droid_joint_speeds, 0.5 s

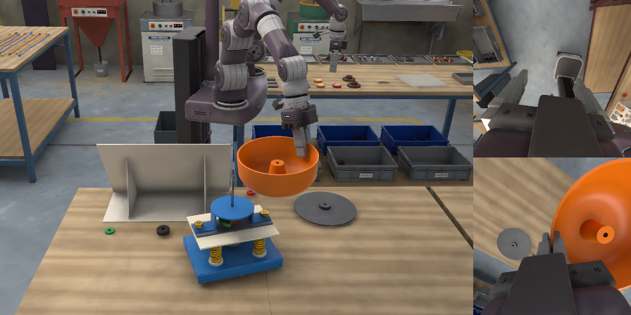R joints 55 20 23 76 6 44 -26, 365 -600 340, 23 -21 -95, -55 -84 5, 10. L joints 18 17 1 112 0 50 -18, 400 300 333, 0 0 -100, 0 -100 0, 94. Torso joints 839. Base. Camera 443 -1801 914, -19 87 -45, 97 22 2

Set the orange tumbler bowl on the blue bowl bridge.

[0.21, -0.29, -0.01, 0.21, -0.21, 0.09, 0.61, 1.00, 0.00, 0.00, 0.00, 0.00, 0.00, 0.00, 0.00, 0.00, 0.000, 0.000, 0.000, 0.000]
